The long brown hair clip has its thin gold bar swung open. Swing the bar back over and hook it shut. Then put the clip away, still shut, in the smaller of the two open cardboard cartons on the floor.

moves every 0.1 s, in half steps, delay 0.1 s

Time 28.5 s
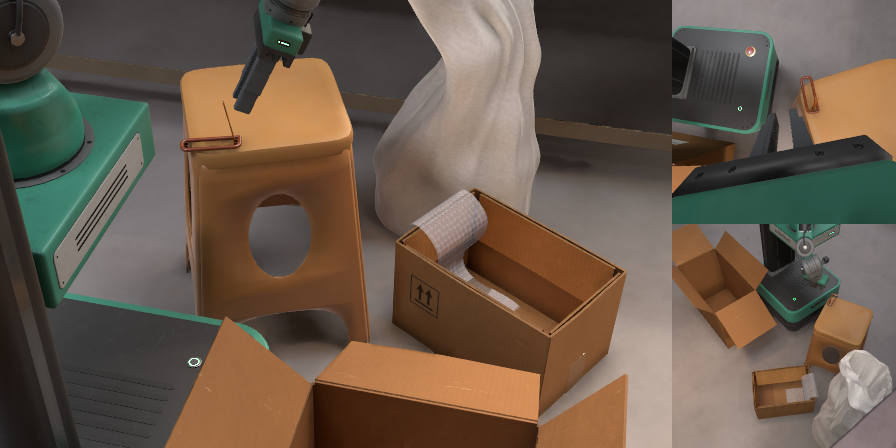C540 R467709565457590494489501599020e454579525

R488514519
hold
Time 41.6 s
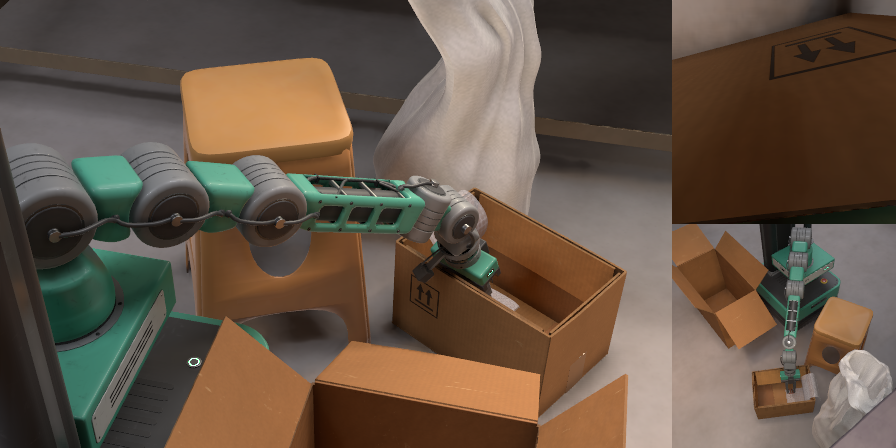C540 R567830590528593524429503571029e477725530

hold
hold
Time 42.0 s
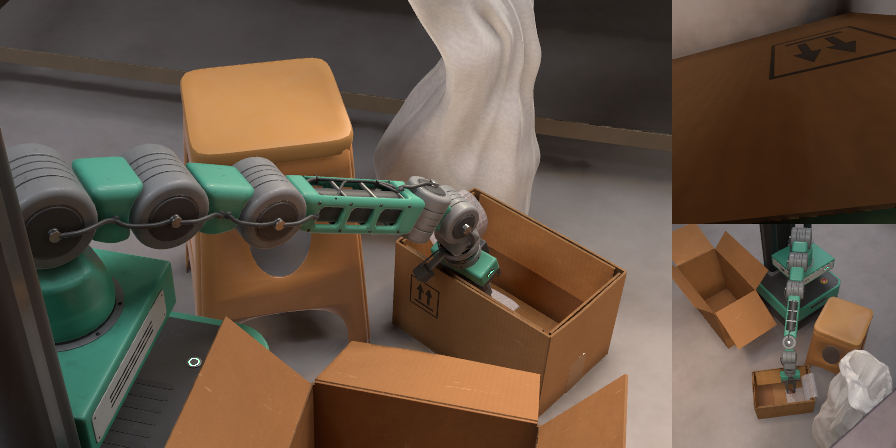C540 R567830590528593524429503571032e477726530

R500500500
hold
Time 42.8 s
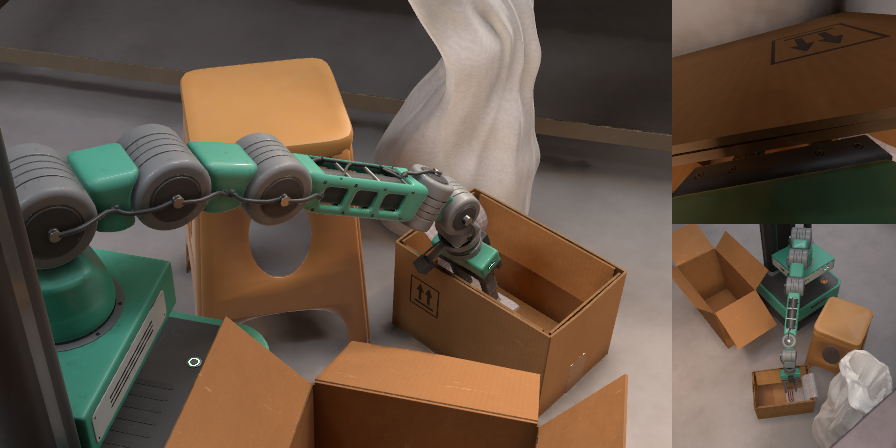C540 R567821590528593524429503571048e479710531

R498396500
R500388500
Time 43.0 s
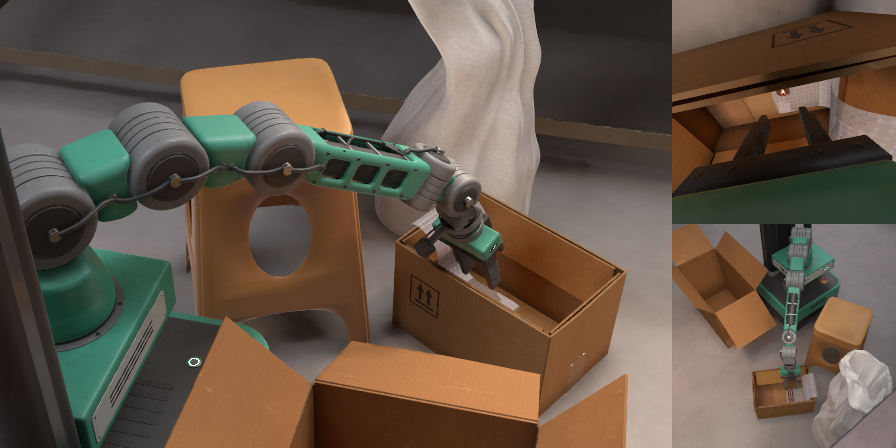C540 R567810590529593524429503571048e480698532

R498390500
R500396500
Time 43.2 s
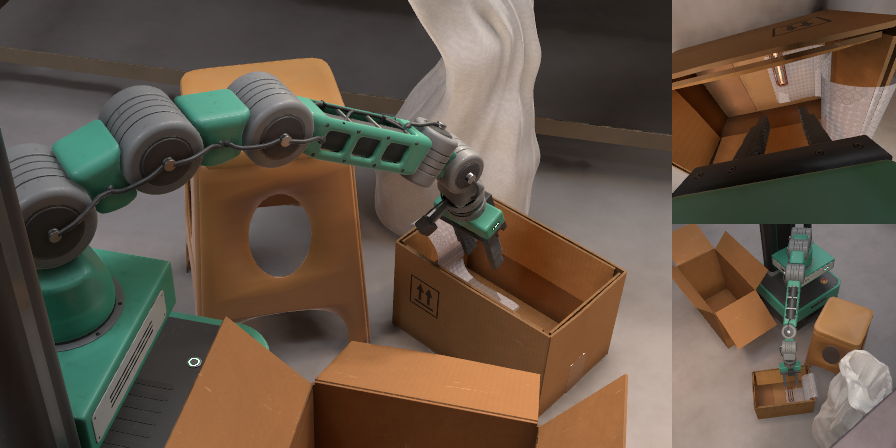C540 R567798590529593524429503571048e479688531

R500404500
R500424500
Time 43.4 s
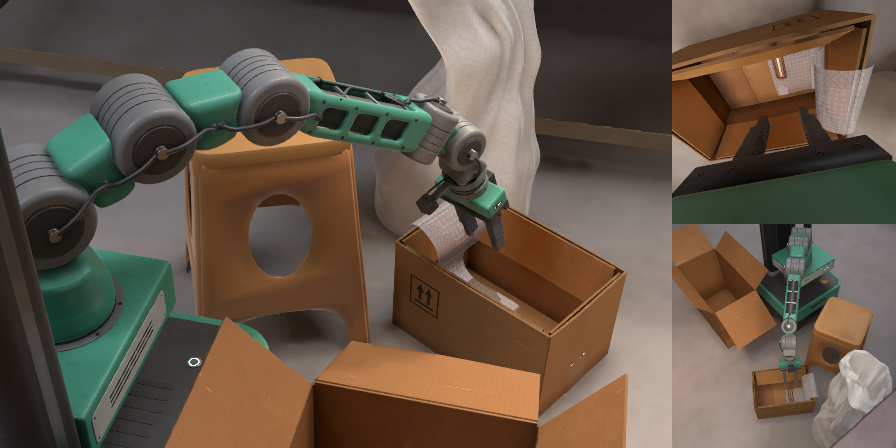C540 R567788590528593524429503571048e478680531

R500452500
R500476500
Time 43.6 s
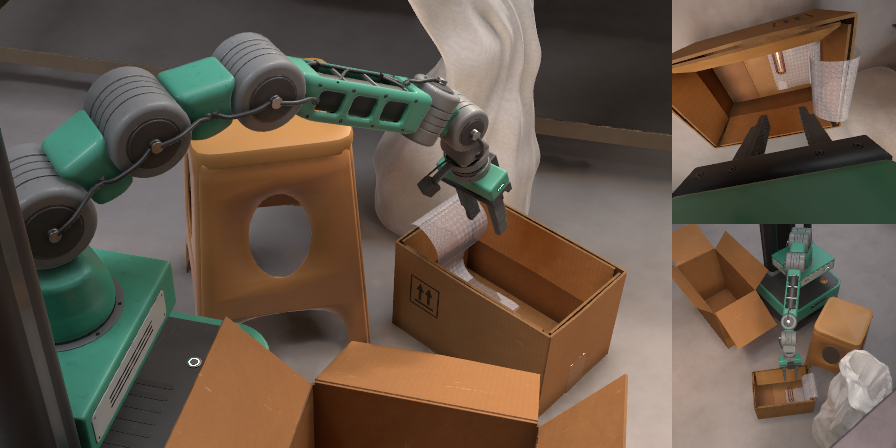C540 R567783590528593524429503571048e477676530

hold
hold
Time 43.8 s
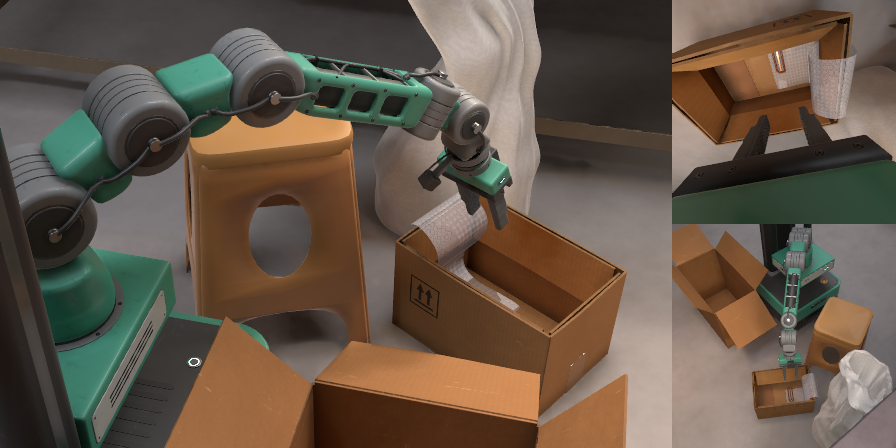C540 R567781590528593524429503571048e477676530

hold
hold
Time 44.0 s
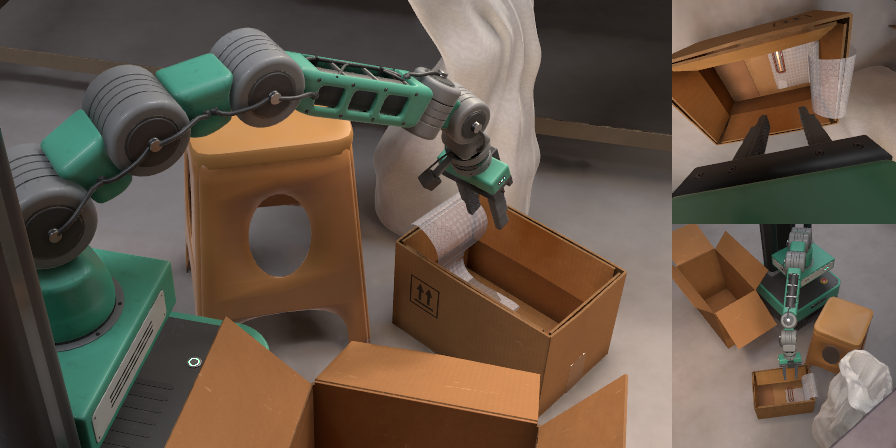C540 R567781590528593524429503571048e477676530

hold
hold
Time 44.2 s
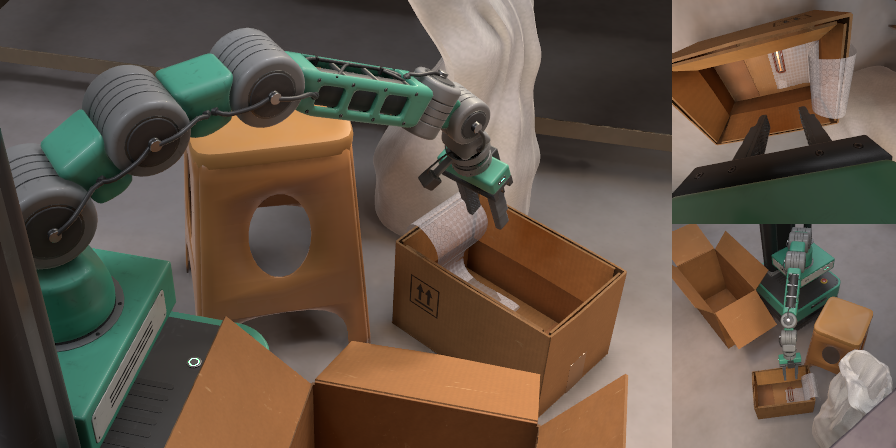C540 R567781590528593524429503571048e477676530

hold
hold
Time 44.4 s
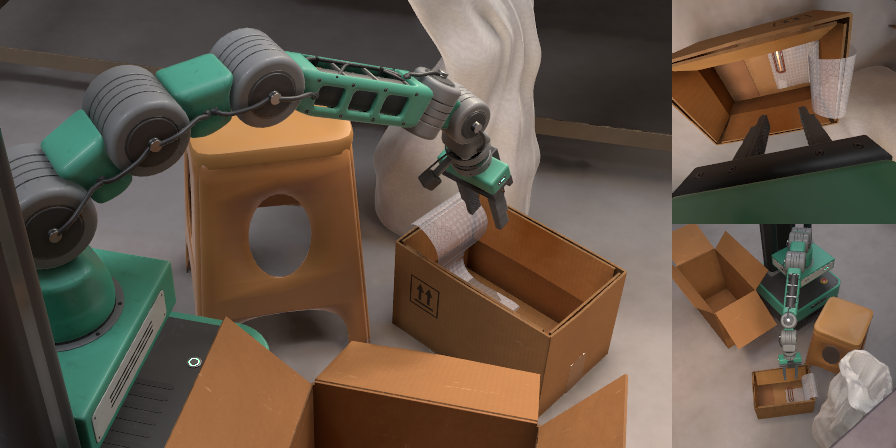C540 R567781590528593524429503571048e477676530

hold
hold
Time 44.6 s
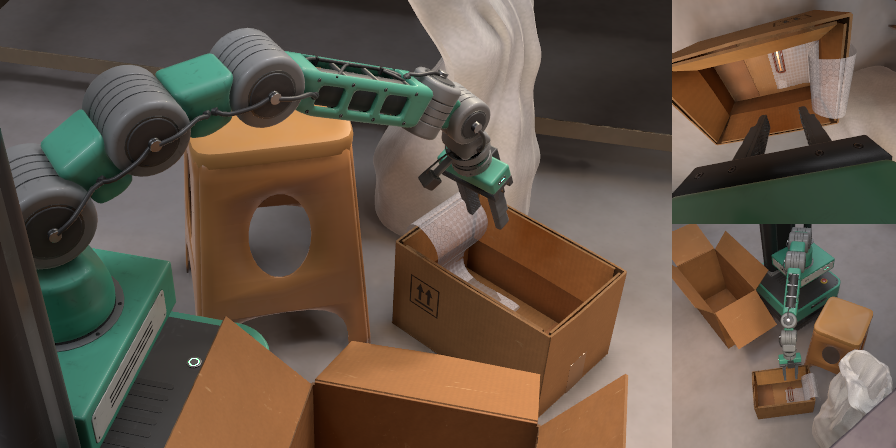C540 R567781590528593524429503571048e477676530

done
